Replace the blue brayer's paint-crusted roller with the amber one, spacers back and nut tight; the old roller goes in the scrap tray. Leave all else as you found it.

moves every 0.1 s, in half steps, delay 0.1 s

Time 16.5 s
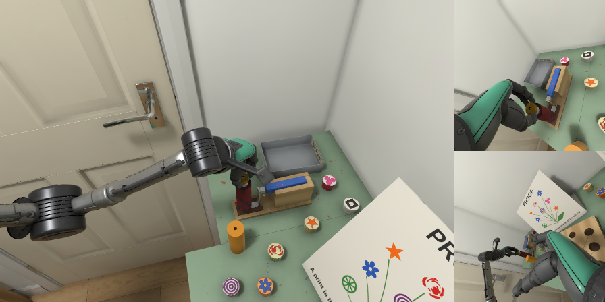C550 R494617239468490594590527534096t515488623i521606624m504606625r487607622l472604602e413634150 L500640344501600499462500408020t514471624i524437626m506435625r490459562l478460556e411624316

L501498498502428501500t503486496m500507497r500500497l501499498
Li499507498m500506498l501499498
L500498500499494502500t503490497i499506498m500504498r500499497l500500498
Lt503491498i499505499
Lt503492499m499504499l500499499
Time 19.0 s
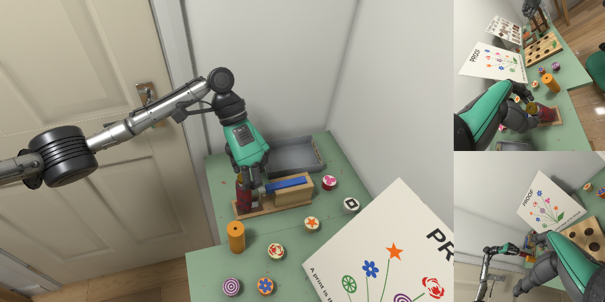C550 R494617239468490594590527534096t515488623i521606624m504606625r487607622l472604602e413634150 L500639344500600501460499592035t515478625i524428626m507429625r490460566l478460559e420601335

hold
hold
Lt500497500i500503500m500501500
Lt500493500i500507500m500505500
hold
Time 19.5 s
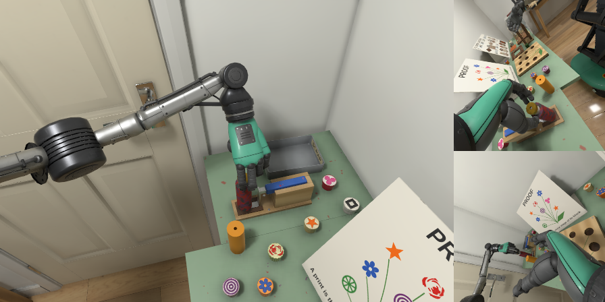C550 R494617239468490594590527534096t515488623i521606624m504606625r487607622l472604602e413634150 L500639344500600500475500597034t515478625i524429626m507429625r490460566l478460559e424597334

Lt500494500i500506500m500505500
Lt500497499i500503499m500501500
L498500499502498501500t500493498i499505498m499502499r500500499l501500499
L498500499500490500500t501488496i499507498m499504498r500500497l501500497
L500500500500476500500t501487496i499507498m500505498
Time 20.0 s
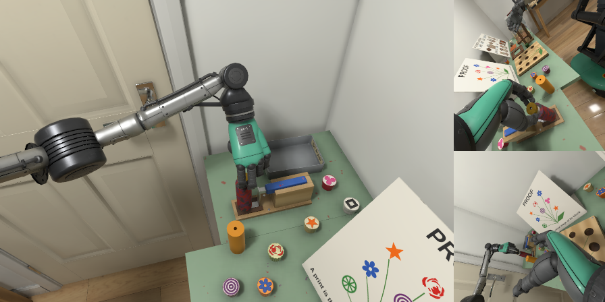C550 R494617239468490594590527534096t515488623i521606624m504606625r487607622l472604602e413634150 L500639344500600500474500597023t515472625i524435626m506434625r490460566l479460559e424598334

L500500500500442500500t502487496i499508498m500506498r500500497
L501500498501408498500r500500497l500500498
L499500497501392498500l500500498e408568502
L499500497501388498500t502487497m500505498r500500497l500499498
L501500498501388498500
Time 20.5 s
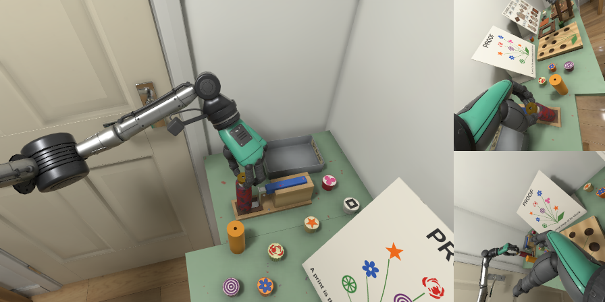C550 R494617239468490594590527534096t515488623i521606624m504606625r487607622l472604602e413634150 L500639344499600500423499564021t515471624i524436625m506435625r490460561l479460555e408610335

L501500498501388498500r500499497l500499498e455544478
L501500498501388498500
L501500498501388498500
L501500498503388499500t503487497r500499499l500499498
L501500498503388499500
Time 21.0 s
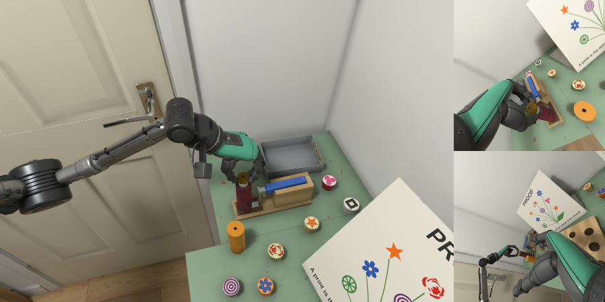C550 R494617239468490594590527534096t515488623i521606624m504606625r487607622l472604602e413634150 L500639344500600499406500466021t514471624i524436625m507434625r490459558l478459552e399621329

L501500498502388501500
L501500498502386501500r499499499
L503500499502386501500
L501500498502396501500
L501498498501434503500
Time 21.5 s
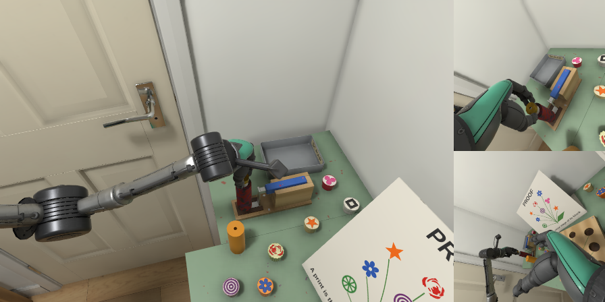C550 R494617239468490594590527534096t515488623i521606624m504606625r487607622l472604602e413634150 L500639344501600499482500402021t515471624i524436626m507434625r490458556l478458551e416622315

hold
L498498499501496503500
hold
Lt503490498i499506499m500504499r500499500
Lt501497499i500502499m500501499
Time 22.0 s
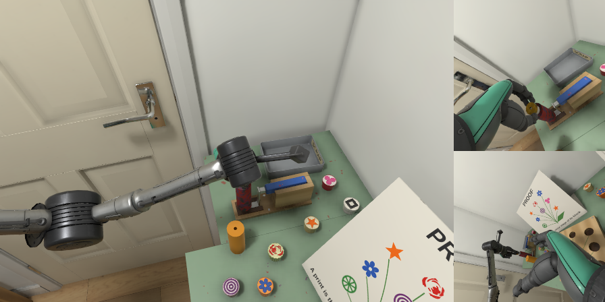C550 R494617239468490594590527534096t515488623i521606624m504606625r487607622l472604602e413634150 L500639344500600500511500401022t515471624i524435626m507434625r490458556l478458551e423620310

L500500500500502500500t500501500i500499500m500499500r500501500
L500500500500510500500t500501500m500499500r500501500
L500500500500524500500t500502500i500498500m500498500
L500500500499558502500t500502500i500498500m500498500
L500500500499592502500t500505500i500495500m500495500r500500501l500501501
L497500501500610500500r500502503e416514557
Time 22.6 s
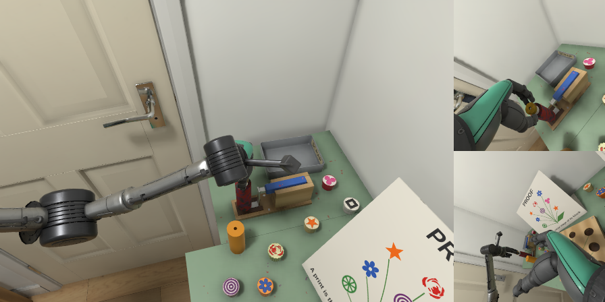C550 R495617239468490594590527534096t515488623i521606624m504606625r487607622l472604602e413634150 L500639344499600500480500402028t515474624i524432626m507431625r490458556l478458551e418622313

L498500499500612500500i499497500m500498500r500501506l501502505
L498498499497612501500l501501504
L500498500497614501500r500500503l501501506
L499498502498614499500r500500502
L499500502498612499500r500500502l501501503
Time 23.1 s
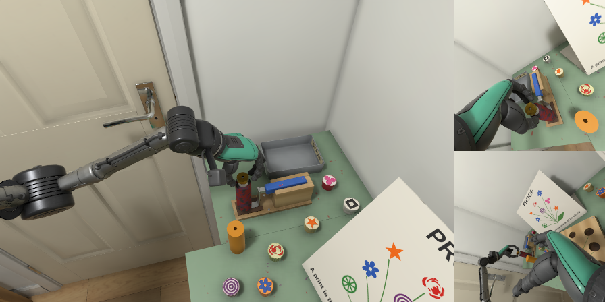C550 R494617239468490594590527534096t515488623i521606624m504606625r487607622l472604602e413634150 L500639344499600501405499468035t515478624i523429626m507428625r490460562l479460557e400621327

L499498502498612499500r500500502l500500502
L501496504497612501500r500500502l500500501
L501498504496612501500r500500502
L501498503496612501500
L501496503497612501500
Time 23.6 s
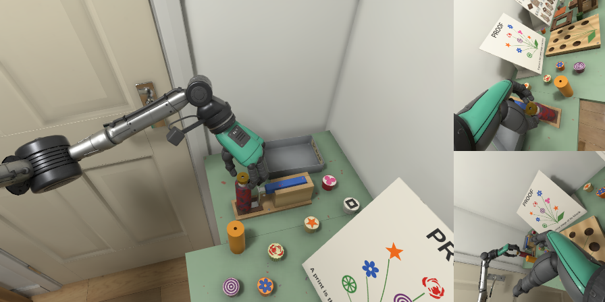C550 R494617239468490594590527534096t515488623i521606624m504606625r487607622l472604602e413634150 L500639344499600501424499565035t515478624i523429626m507428625r490460566l479461559e406610336

L502494501497604501500
L500496500498566499500
hold
hold
hold
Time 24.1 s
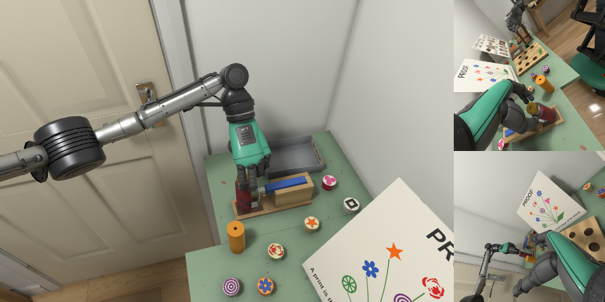C550 R495617239468490594590527534096t515488623i521606624m504606625r487607622l472604602e413634150 L501639344500600500475500597035t515478624i523429626m507428625r490460566l479461559e424597334

L500498500t500497500i500504500m500502500
Lt500495500i500506500m500505500
Lt500495500i500506500
Lt500495500i500505500m500505500
Lt500496500i500502499m500505500
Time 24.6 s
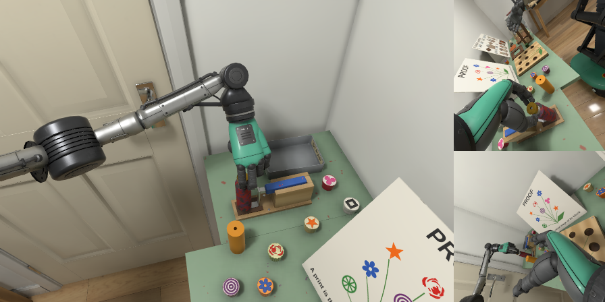C550 R495617239468490594590527534096t515488623i521606624m504606625r487607622l472604602e413634150 L501639344500600500475500597025t515473625i524434626m507433625r490460566l479461559e424597334

L500500500500498500500t500496499i500503499m500501500r500500499
L500500500500490500500t501492498i499505499m499501499r500500497l500500498
L498500499500476500500i499505499m499501499l501500497
L498500499500442500500t501491498i499507499m500504499r500500497
L500502500501408498500i499507498m500504499r500500497l501499497e416566511
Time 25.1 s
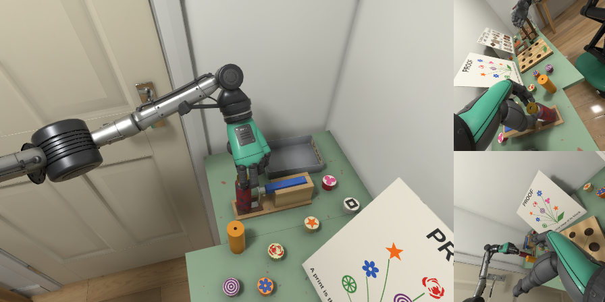C550 R495617239468490594590527534096t515488623i521606624m504606625r487607622l472604602e413634150 L500639344500600500461500592022t514471624i524435626m506435625r490460563l479461557e421599335

L498502499501392498500t502491498i499508498r500500497
L499500497501388498500t502489497r500500497l500500498
L499502496501388498500t503487497i499508498m500504499r500499497l500500498e432548489
L501502498501388498500l500500498
L501500498501388498500m500505498r500499498l500499498
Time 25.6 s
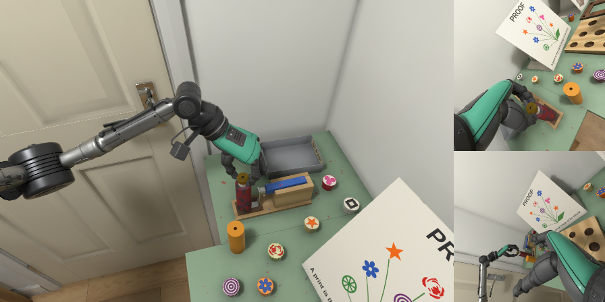C550 R494617239468490594590527534096t515488623i521606624m504606625r487607622l472604602e413634150 L500639344499600500402499517020t513471624i524436626m506436625r490460559l479460554e400614336

L501502498501388498500t504488497r500499498l500499498
L501502498501386498500
L503500499503386499500
L503500499502386501500r499499499l500499499
L503500499502388501500
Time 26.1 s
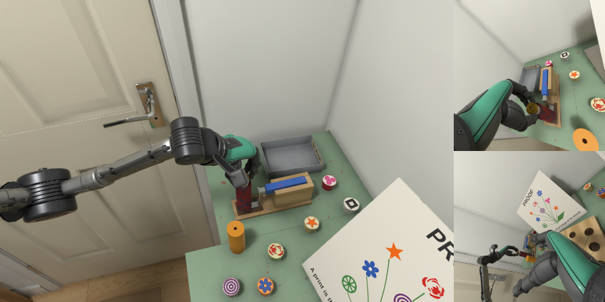C550 R494617239468490594590527534096t515488623i521606624m504606625r487607622l472604602e413634150 L500639344500600499435500424020t514471624i524436626m506436625r490458557l478459551e403622326

L503500499502388501500
L503500499502394501500
L501500498502432501500
Lt504487497m500504499r500499500
L500500500501496503500
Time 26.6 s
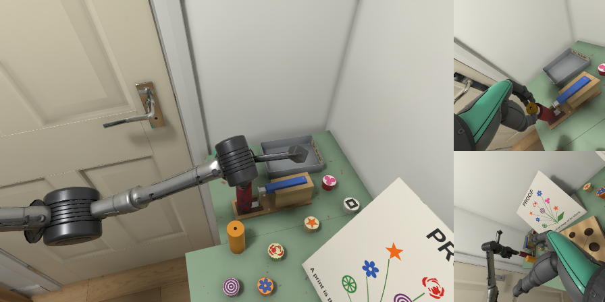C550 R495617239468490594590527534096t515488623i521606624m504606625r487607622l472604602e413634150 L500639344501600500511500401020t514471624i524436626m506436625r489458556l478458551e422619312

Lt505491498i498506498m500502499
Li498507498
Lt504491498
hold
Lt501496499i499504499m500501500
Lt500499500i501500500m500500501
L500500500500506500500t500501500i500499500m500499500
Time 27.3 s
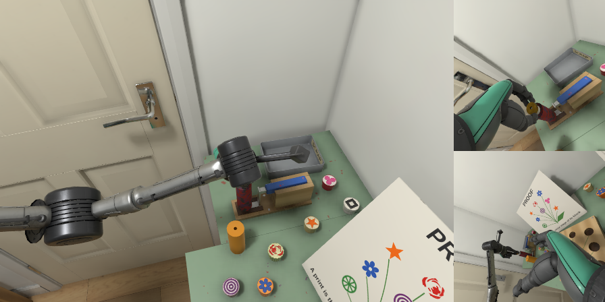C550 R494617239468490594590527534096t515488623i521606624m504606625r487607622l472604602e413634150 L500639344500600500511500401021t515471624i524435626m506435625r490457556l478458551e422619312

L500500500500514500500t500501500i500498500m500498500
L500500500500540500500t501502500i499498500m500497500
L500502500499578502500t500503500i500497500m500497500
L498500499499604502500t500505500i500495500m500495500r500502503l500501503
L498498499500612500500r500503504e417506560
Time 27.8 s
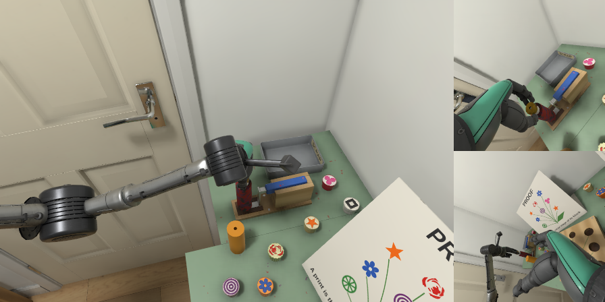C550 R495617239468490594590527534096t515488623i521606624m504606625r487607622l472604602e413634150 L500639344499600500480500402027t515474625i524432626m506432625r490457556l478458551e415622316

L497498501498612499500t500502500m500498500r500502506l501502506
L500500500497612501500l501501503
L500498500498612499500l500500503
L499498502498612499500r500500502l500500502
L499498504498612499500r500500502
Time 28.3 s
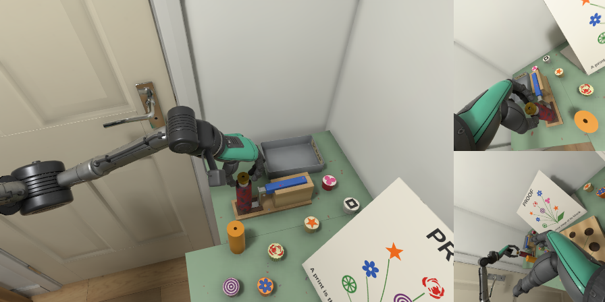C550 R494617239468490594590527534096t515488623i521606624m504606625r487607622l472604602e413634150 L500639344499600501405499468035t515478625i524428626m506428625r490460563l478460556e398619331

L501496504498612499500r500500502
L501498504497612501500r500500502l501500501e555460513
L501498503497612501500
L502498501496612501500
L501496503497612501500l500501501
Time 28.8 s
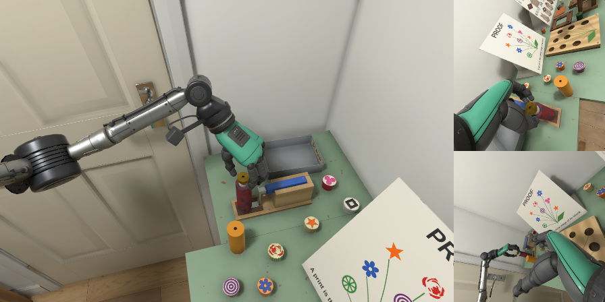C550 R494617239468490594590527534096t515488623i521606624m504606625r487607622l472604602e413634150 L500639344499600501424499565035t515478625i524428626m506428625r490460566l479460559e407608337

L502496501497586501500
L500494500500542500500
hold
hold
hold
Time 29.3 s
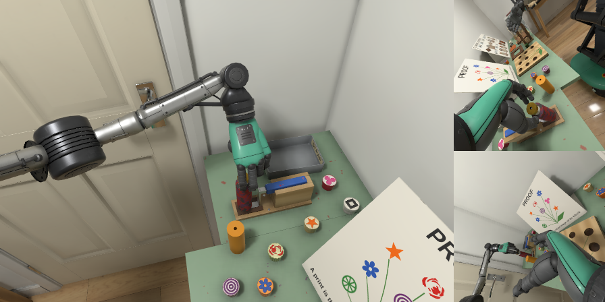C550 R495617239468490594590527534096t515488623i521606624m504606625r487607622l472604602e413634150 L501639344500600500475500597035t515478625i524428626m506428625r490460566l478461560e424597334

Lt500494500i500507500m500505500
hold
Lt500494500i500507499m500505500
Lt500499500i500503499m500501500
Lt501496499i499504499m500501499r500500499l501500499
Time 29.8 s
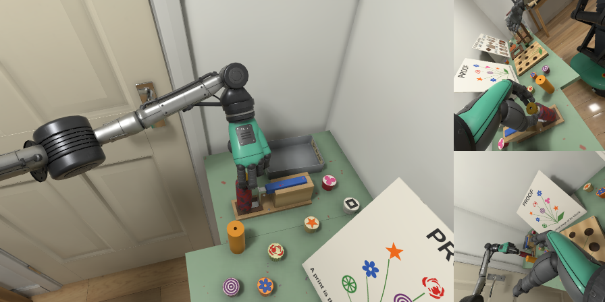C550 R495617239468490594590527534096t515488623i521606624m504606625r487607622l472604602e413634150 L500639344500600500475500597024t515473625i524435626m506434625r490460566l478461560e424597334

L500500500500498500500t501494498m500501499r500500497l501500497
L500500500500490500500
L500500500500476500500t501494499i500505499m500503500r500500497l501500497
L500500500500442500500t501493498i499506498m500504499r500500497l500500498
L498502499501408498500t501491498i499506498l500500498
L498500499501392498500t501490498r500500497l500499498
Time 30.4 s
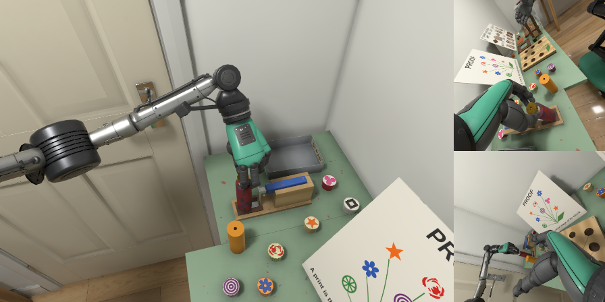C550 R495617239468490594590527534096t515488623i521606624m504606625r487607622l472604602e413634150 L501639344499600501454499589022t515472624i524435626m506435625r490460562l479461556e417601336

L499500497501388498500t501489498i499506499m500503499l501499498
L501502498501388498500t502488497i499507498m500505498r500499497l501499498e431544493
L501500498501388498500i499508498l500499498
L501500496501388498500t503488497r500499498
L501502496501388496500r500499499l500499499e503536463
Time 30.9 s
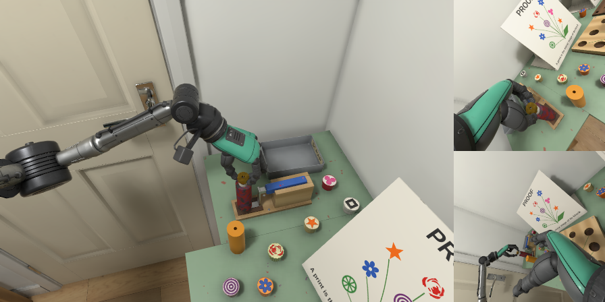C550 R494617239468490594590527534096t515488623i521606624m504606625r487607622l472604602e413634150 L500639344499600500400499507021t514471624i524436625m506435625r490459558l479460552e398614336

L501500498501386496500
L500500500503386499500
L500500500502388501500r500499499
L500500500502388501500
L501500498502386501500
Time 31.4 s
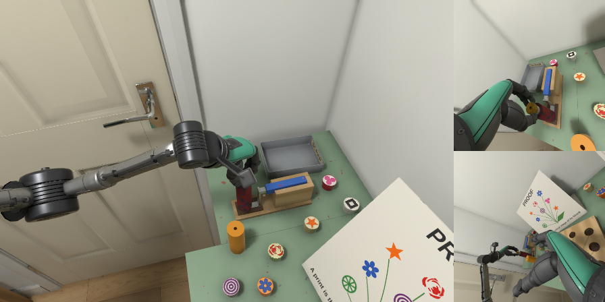C550 R494617239468490594590527534096t515488623i521606624m504606625r487607622l472604602e413634150 L500639344501600499443500418021t514471624i525436625m506435625r490458557l479459551e406622324

L501500498502394501500
L501500498501434503500
L501500498501476503500
Lt503490497i498506498r499499499
Lt503492498i498505499m500503499
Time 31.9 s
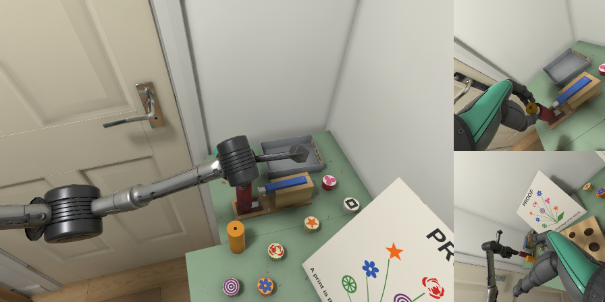C550 R495617239468490594590527534096t515488623i521606624m504606625r487607622l472604602e413634150 L500639344501600500511500401021t514471624i525436625m506435625r490458556l479459551e422619313

Lt502494498i499504499
Lt500498500i500502500m500501500r501500500
Lt499500500i501500500m500499500r501501500
L500500500500510500500t499501500i500499500
L500500500499524502500t499501500i500498500m500498500
